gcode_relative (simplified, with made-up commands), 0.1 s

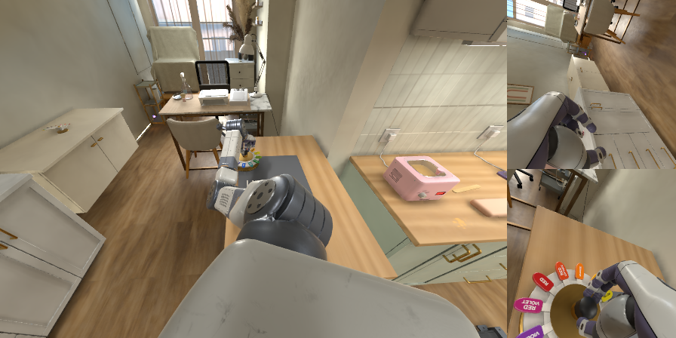R 343 -789 89, 1 1 -100, -14 -99 -1, 26, tips 15 26 124, 23 68 125, 6 67 125, -10 42 58, -22 41 52. L 480 340 324, 55 15 -82, -35 93 -6, 12, tips 15 -28 125, 16 -66 126, 7 -43 74, -10 -40 66, -22 -39 59. Base. Head -73 42. Camera 75 -79 640, 22 -71 -67, -96 -29 0

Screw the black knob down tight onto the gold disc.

T1 G91 G1 X-0.5 Y-0.3 Z0.1 A0.1 B0.1 C-12.3 S11.8
T2 G91 G1 X0.0 Y0.0 Z0.0 A0.0 B0.0 C0.0 S11.6
